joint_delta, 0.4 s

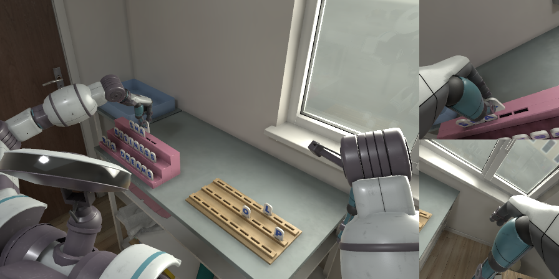R joints 111 107 -21 119 95 -108 43, 379 -580 1247, 1 0 -100, 87 -50 1, 119, tips 21 -14 152, 30 130 154, 6 130 155. L joints 131 59 -78 100 72 -69 34, 847 305 1031, 10 -1 -99, -98 15 -10, 0, tips 21 -48 153, 25 -68 155, 9 -55 79. Torso joints 281. Camera -183 -473 1738, 77 34 -53, 41 -91 1

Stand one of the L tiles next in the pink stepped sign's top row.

R500500499500500500500500t500500500i500500500m500500500 L466507496514473523516500t503487496i503514495m500500500
